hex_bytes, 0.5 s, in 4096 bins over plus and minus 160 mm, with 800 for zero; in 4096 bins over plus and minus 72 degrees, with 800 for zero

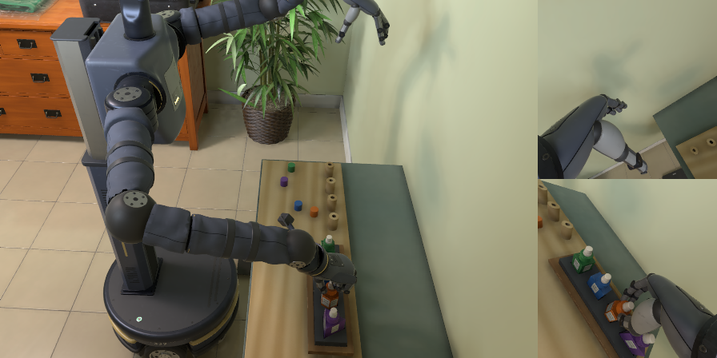R 157 878 619, -1 100 -1, 94 1 35, 20, tips 15 30 124, 24 65 125, 6 65 124, -10 41 57, -22 42 51. L 257 534 1175, 0 100 0, -100 0 3, 96, tips 15 12 123, 21 -106 124, 4 -106 125, -13 -107 122, -28 -104 102. Base. Camera 985, 1 66 75, 100 -2 0

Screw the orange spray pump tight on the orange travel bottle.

80A804808800806BF0F367FE80C7FD80080080080080980C8078137F2800800800800800800800800800000800800800800800800800800800800800800800800800800800800
